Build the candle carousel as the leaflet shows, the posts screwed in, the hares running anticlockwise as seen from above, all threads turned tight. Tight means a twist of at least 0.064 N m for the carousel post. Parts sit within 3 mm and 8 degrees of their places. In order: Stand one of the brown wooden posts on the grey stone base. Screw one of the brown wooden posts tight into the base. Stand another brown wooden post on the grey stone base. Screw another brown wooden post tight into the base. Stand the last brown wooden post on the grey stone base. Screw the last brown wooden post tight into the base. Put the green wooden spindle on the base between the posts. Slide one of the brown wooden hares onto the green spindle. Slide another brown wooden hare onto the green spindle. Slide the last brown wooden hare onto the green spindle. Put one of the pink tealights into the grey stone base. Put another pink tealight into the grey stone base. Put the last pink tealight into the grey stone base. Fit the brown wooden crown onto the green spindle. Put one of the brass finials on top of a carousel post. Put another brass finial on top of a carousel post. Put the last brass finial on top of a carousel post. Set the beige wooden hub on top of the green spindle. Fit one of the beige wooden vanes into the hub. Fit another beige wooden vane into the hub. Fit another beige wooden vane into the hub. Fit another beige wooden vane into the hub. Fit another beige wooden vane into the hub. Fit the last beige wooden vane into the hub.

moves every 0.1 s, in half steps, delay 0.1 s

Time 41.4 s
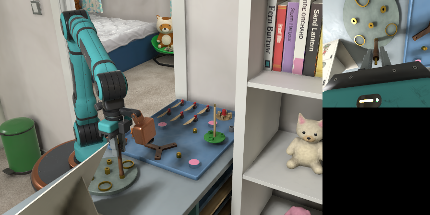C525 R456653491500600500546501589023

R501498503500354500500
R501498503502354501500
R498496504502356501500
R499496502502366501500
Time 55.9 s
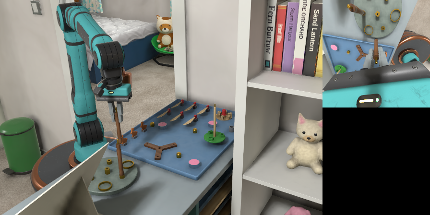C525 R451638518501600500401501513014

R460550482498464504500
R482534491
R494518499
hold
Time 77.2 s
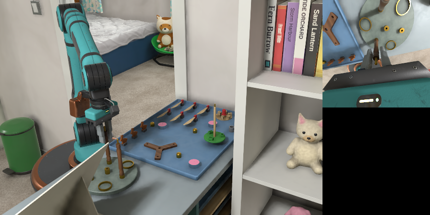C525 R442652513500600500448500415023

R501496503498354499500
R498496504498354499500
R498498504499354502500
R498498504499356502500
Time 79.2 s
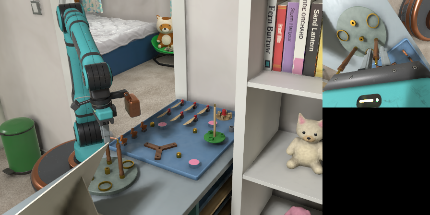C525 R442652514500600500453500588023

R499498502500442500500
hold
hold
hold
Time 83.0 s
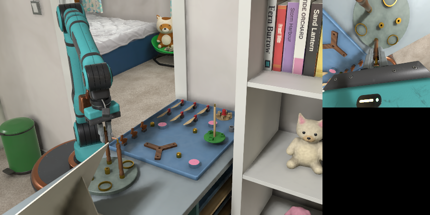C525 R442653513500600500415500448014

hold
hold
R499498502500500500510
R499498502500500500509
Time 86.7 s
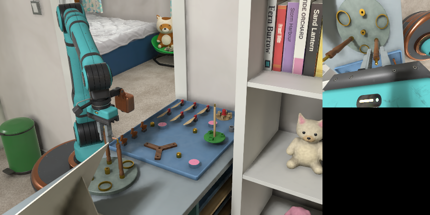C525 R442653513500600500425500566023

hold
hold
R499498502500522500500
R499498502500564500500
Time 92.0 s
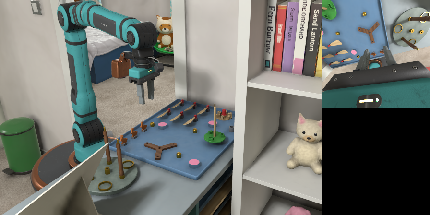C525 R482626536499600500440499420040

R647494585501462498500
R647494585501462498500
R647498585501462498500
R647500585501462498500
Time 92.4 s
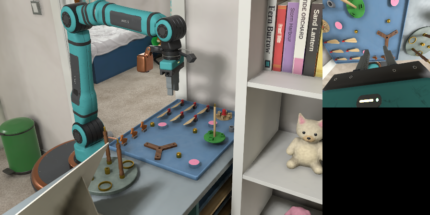C525 R506625549499600499458499409040

R647504585501462498500
R647504585501462498500
R648508584501462498500
R648512584501462498500
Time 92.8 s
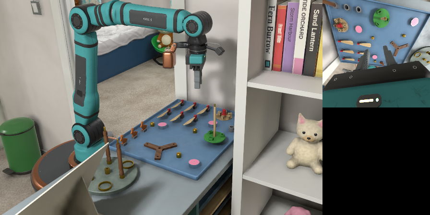C525 R531625563499600499479499402040

R646516583501460498500
R646520583501460498500
R645528582501458498500
R639536579501458498500
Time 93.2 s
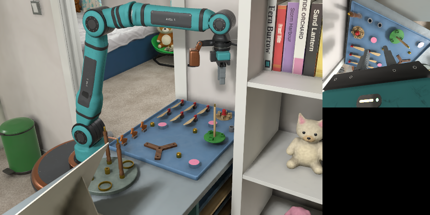C525 R555628577499600499501499400040

R622550570501462498500
R601558557501470498500
R568556538501480498500
R538546522
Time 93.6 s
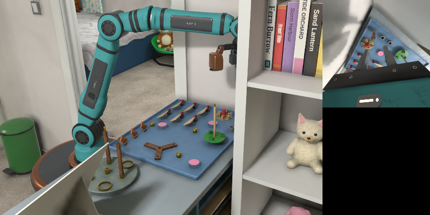C525 R575636588499600499522500402040

R514526507
R502510501
R498502499
hold
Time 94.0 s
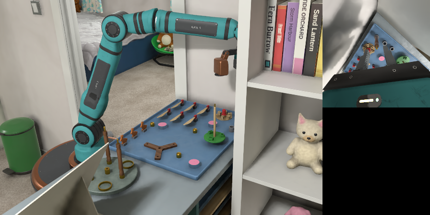C525 R578641590500600500525500403040

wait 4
R496496498
hold
hold
R496498498
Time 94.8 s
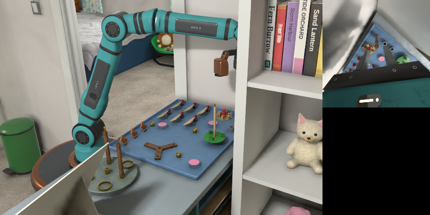C525 R578641590500600500525500403040

hold
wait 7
R498504499500500500495
R498512499
R498526499
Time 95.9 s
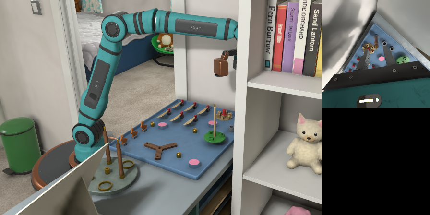C525 R578642589500600500525500403035

R498538499
R497548501
R497554501
R497552501
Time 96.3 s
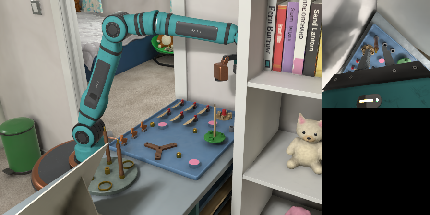C525 R578647589500600500525500403035

R498544499
R498532499
R498520499
hold
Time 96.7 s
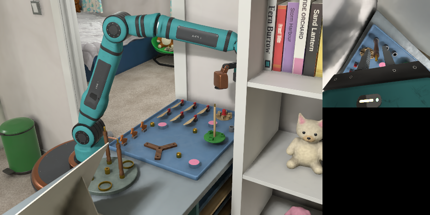C525 R578656589500600500525500403035

hold
hold
R496498500502500501465
hold
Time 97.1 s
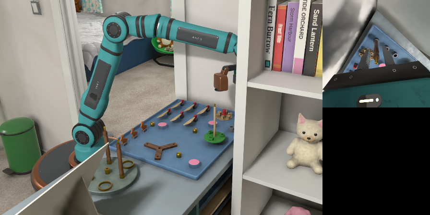C525 R578657589500600500525500403035

hold
hold
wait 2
R498488499
R498478499
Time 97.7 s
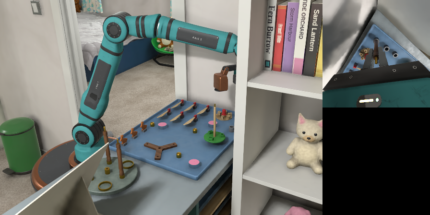C525 R578657589500600500525501403014

R496458498
R491440495500496500500
R474428484500482500500
R454422472500464500500
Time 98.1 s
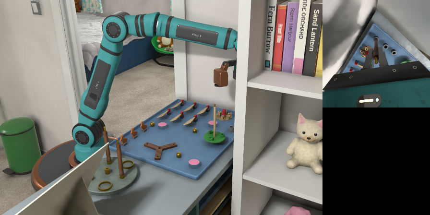C525 R578651589499600500526501403014

R426430452500434500500
R403440436501408498500
R384454424500388500500
R373464419498382499500
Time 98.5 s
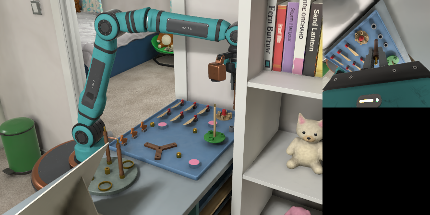C525 R566640581500600501560501420014

R367470413498380499500
R364476411498380499500
R362480410498382499500
R362482410498384499500
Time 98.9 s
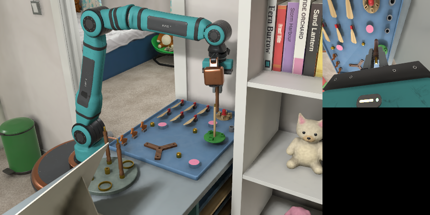C525 R544635567500600501597500477014

R362484410497386501500
R360486409499386502500
R362488410499388502500
R362492410500388500500
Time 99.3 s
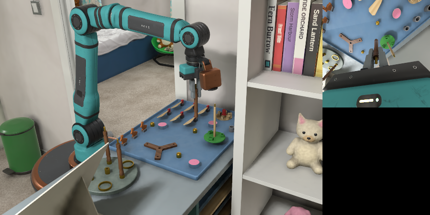C525 R522633552500600500591500542014

R362492410498390499500
R362496410498390499500
R362496410497388501500
R361498412499388502500
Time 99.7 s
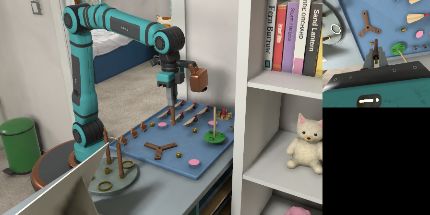C525 R499632536501600500548500588014

R361500412499388502500
R362502410499388502500
R362504410499386502500
R365506412499386502500
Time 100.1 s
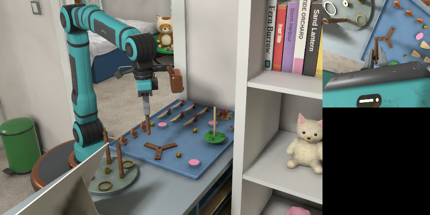C525 R476633521501600500486500599014

R366508415499386502500
R370510417499386502500
R373514419499384502500
R378522419499382502500
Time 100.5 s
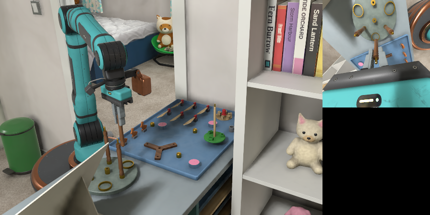C525 R454635507501600500428501569014

R380530422499382502500
R395542432499398502500
R416552445498420504500
R444552464498450504500
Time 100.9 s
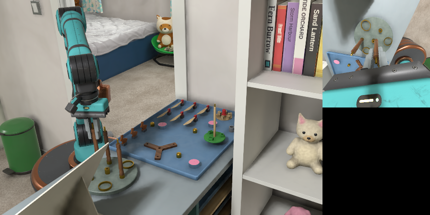C525 R435640494501600501401501513014

R469544482
R488528494
R496512498498498499500
R499502502
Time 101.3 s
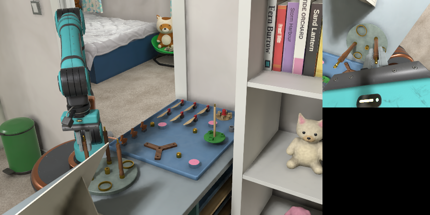C525 R430648490500600500400500497014

hold
R501498503500500500500
hold
hold
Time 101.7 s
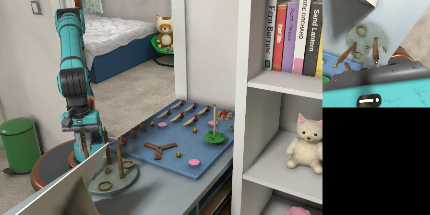C525 R430648490500600500400500497014

hold
R502496505
hold
hold
hold
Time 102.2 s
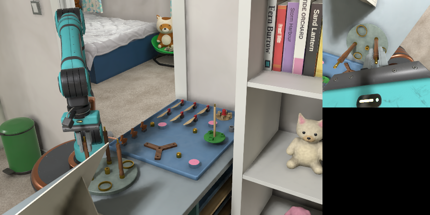C525 R430648491500600500400500497014

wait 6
R500502504
R498506504502500501500
R498512504
R498514504
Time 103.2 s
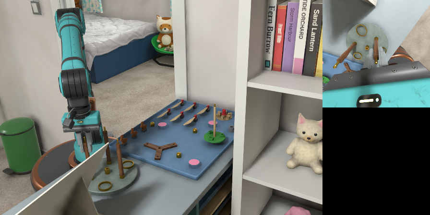C525 R430649491500600500400500497014

R498512504
R500508504
hold
hold
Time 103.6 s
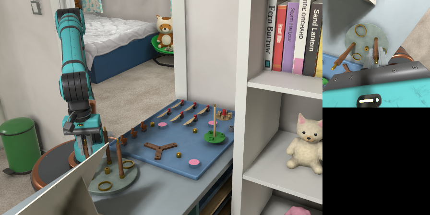C525 R430651491500600501400500497014

hold
R501500503500546500500
R501500503500592500500
R501500503500630500500
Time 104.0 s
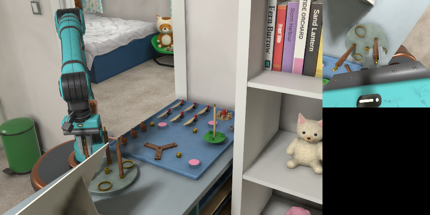C525 R430651491500600501400500508014

R501500503500640500500
R501500503500640500500
R501500503500640500500
R501500503500640500500
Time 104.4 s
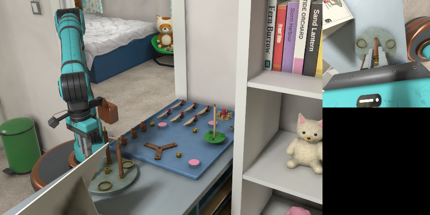C525 R430651491501600501435500576014

R501500503500640500500
R501500503500640500500
R501500503500640500500
R501500503500640500500
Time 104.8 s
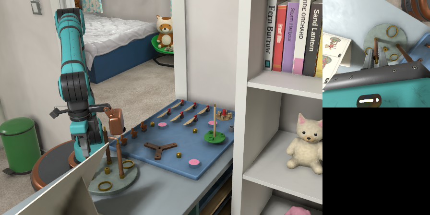C525 R430651491501600500499500600014

R501500503500640500500
R501500503500640500500
R501500503500642500500
R501500503500642500500
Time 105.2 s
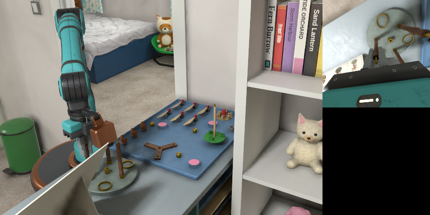C525 R430651491501600499571500570014

R501500503500640500500
R501500503500640500500
R501500503500640500500
R501500503501640498500
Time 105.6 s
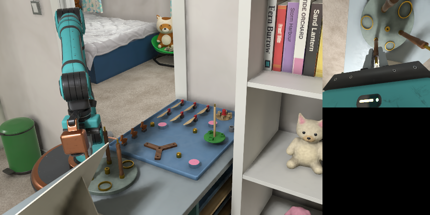C525 R430651491500600499599500487014

R501500503501640498500
R501500503501640498500
R501500503500640500500
R501500503500640500500
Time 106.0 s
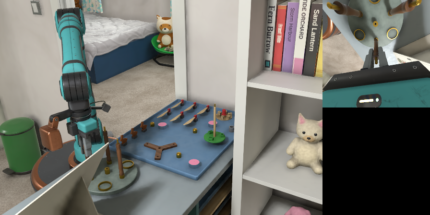C525 R430651491499600499568500426014

R501500503500642500500
R501500503500642500500
R501500503498640499500
R501498503498640499500
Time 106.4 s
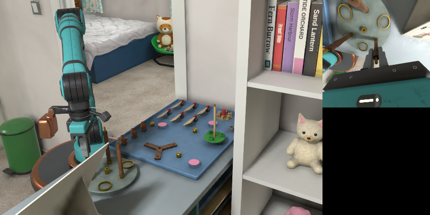C525 R430651491499600500484500401014

R501496503498640499500
R501494503500640500500
R501494503498608499500
R501494503498566499500
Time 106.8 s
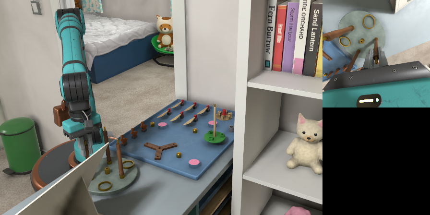C525 R430651491499600501418500443014

hold
hold
hold
hold
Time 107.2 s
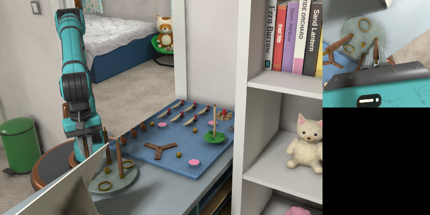C525 R430651491499600501409500459014

R501494503500500500510
R501494503500500500509
hold
hold
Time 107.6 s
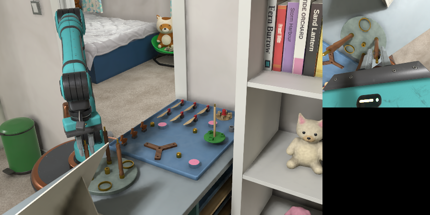C525 R430651491499600501409500459023

R499498502498486499500
R499498502498444499500
R499498502498400499500
R499498502500370500500
R499498502500358500500
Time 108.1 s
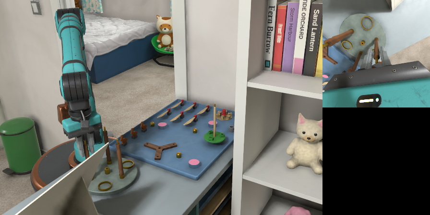C525 R430651491499600500422500438023

R499498502500356500500
R501496503500356500500
R500496504500358500500
R501498503498358499500
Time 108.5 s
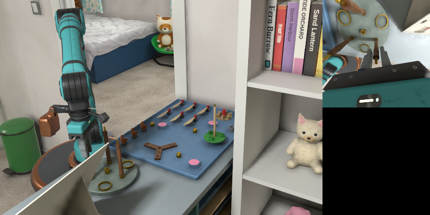C525 R430651491500600500492500400023

R499498502498360499500
R499498502498362499500
R498498504500362500500
R498498504500362500500
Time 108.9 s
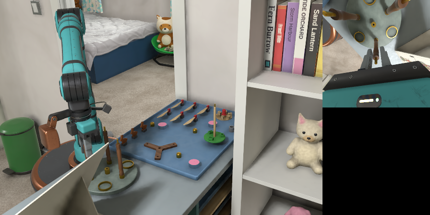C525 R430651491500600500567500425023

R498498504500360500500
R499498502498358499500
R501496503500356500500
R501496503500354500500
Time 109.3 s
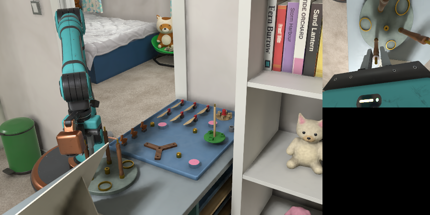C525 R430651491500600500600500496023

R501498503500354500500
R499498502501356498500
R498498504501356498500
R498498504500356500500
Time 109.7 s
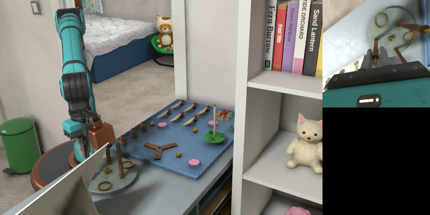C525 R430652491500600500570500572023

R498498504500354500500
R499498502500354500500
R499498502500354500500
R499498502500360500500
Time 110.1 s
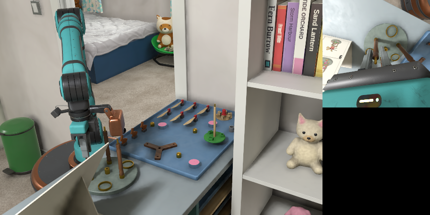C525 R430652491500600500493500600023

R499496502500398500500
R499496502500442500500
hold
R501498503
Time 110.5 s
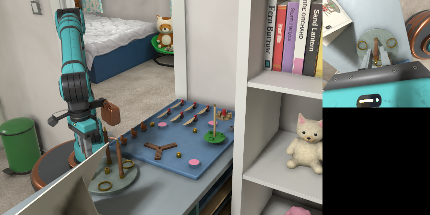C525 R430652491500600500434501575023

hold
hold
R498498504500502500477
hold
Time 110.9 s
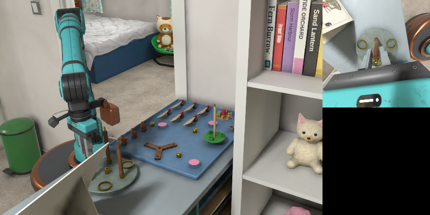C525 R430652491500600500433500574022

R499496502
hold
R499496502500520500500
R499496502500564500500
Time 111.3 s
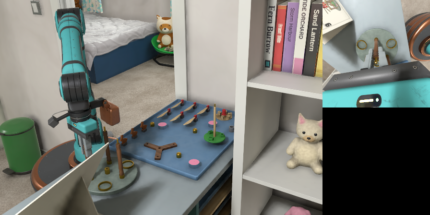C525 R430652491500600500433500575014

R499496502500606500500
R499498502500634500500
R499498502500642500500
R498498504500646500500
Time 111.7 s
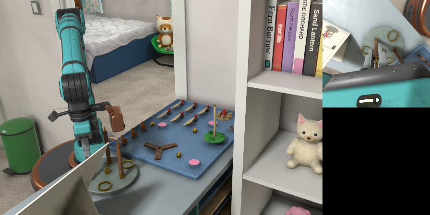C525 R430652491500600500485500599014

R498498504500646500500
R500498504500646500500
R500498504500644500500
R500498504500644500500
